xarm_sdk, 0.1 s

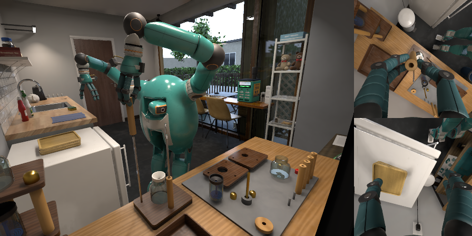R 249 -421 1157, 0 -1 -100, 0 100 -1, 126, tips 0 -75 146, 12 74 147, -12 74 147. L 507 178 1214, 7 -19 -98, -98 -17 -4, 13, tips 0 15 145, 12 -15 146, -12 -16 146. Base. Camera 946 603 1315, -84 -46 -28, -47 88 -5
right.set_servo_cartesian([249.2, -420.8, 1157.4, -179.7, 0.0, 179.8])
right.set_gripper_position(850)
right.move_thumb(0.0, -74.9, 145.6)
right.move_index(11.5, 73.6, 146.7)
right.move_middle(-11.5, 73.6, 146.7)
left.set_servo_cartesian([507.1, 178.3, 1213.7, -177.9, -11.7, -80.6])
left.set_gripper_position(90)
left.move_thumb(0.0, 14.6, 145.3)
left.move_index(11.5, -15.4, 146.1)
left.move_middle(-11.5, -16.3, 146.2)
base.move(0.0, 0.0, 0.0)

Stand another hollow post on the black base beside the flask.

right.set_servo_cartesian([249.1, -420.8, 1157.4, -179.7, 0.0, 179.8])
left.set_servo_cartesian([508.3, 175.1, 1208.7, -177.6, -10.7, -80.6])
left.set_gripper_position(2)
left.move_thumb(0.0, 5.6, 141.8)
left.move_index(11.5, -7.9, 143.2)
left.move_middle(-11.5, -9.3, 144.0)
base.move(-0.1, 0.1, 0.0)
